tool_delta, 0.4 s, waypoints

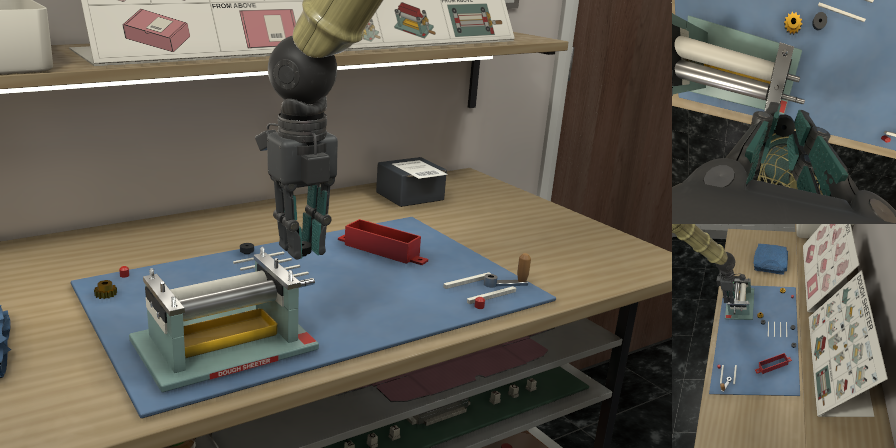R -36 391 937, 1 100 0, 88 -1 47, 22. Base. Camera 562, 1 37 93, 100 -3 0

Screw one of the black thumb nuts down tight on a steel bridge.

R492479510501500480490 B500500500
